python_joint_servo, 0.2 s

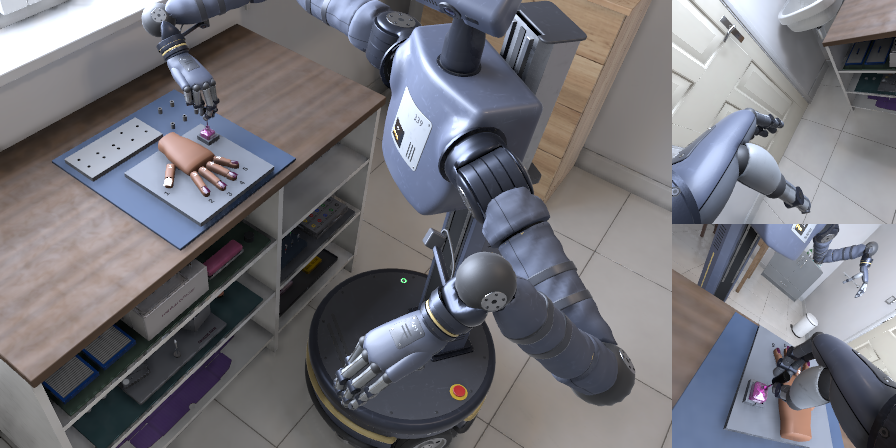R joints 97 66 -108 78 142 -92 -110, 455 -355 101, -5 20 -98, -44 87 20, 6, tips 15 36 125, 24 57 125, 7 57 126, -10 43 56, -22 42 51. L joints -27 67 68 127 83 -97 16, 350 458 232, 0 0 -100, -100 0 0, 96, tips 15 12 123, 21 -106 124, 4 -106 125, -13 -107 122, -28 -104 102. Torso joints 578. Base. Camera 622 866 1032, -27 -63 -73, -95 31 8
right.servo_j([1.687, 1.146, -1.888, 1.357, 2.486, -1.611, -1.926])
right.gripper.move(0.006)
right.move_thumb(0.015, 0.036, 0.125)
right.move_index(0.024, 0.057, 0.125)
right.move_middle(0.007, 0.057, 0.126)
right.move_ring(-0.010, 0.043, 0.056)
right.move_little(-0.022, 0.042, 0.051)
left.servo_j([-0.474, 1.175, 1.180, 2.212, 1.453, -1.695, 0.272])
left.gripper.move(0.096)
left.move_thumb(0.015, 0.012, 0.123)
left.move_index(0.021, -0.106, 0.124)
left.move_middle(0.004, -0.106, 0.125)
left.move_ring(-0.013, -0.107, 0.122)
left.move_little(-0.028, -0.104, 0.102)
torso.move(0.578)
base.move(0.000, 0.000, 0.000)

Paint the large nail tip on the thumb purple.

right.servo_j([1.693, 1.145, -1.876, 1.375, 2.500, -1.550, -1.849])
right.gripper.move(0.000)
right.move_thumb(0.016, 0.046, 0.122)
right.move_index(0.022, 0.051, 0.123)
right.move_middle(0.007, 0.053, 0.124)
right.move_ring(-0.010, 0.044, 0.056)
right.move_little(-0.021, 0.041, 0.051)
